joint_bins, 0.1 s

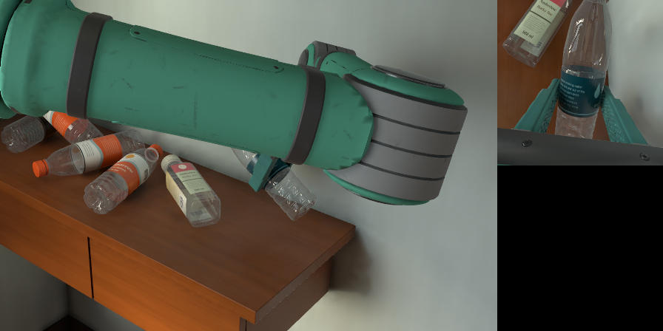R joints 15 80 -101 101 -89 53 -45, 491 441 94, -16 48 -86, 81 56 17, 58. Camera 276 -545 614, 16 88 -45, 99 -15 5

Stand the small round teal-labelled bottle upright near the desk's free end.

136 121 131 128 138 127 115 111
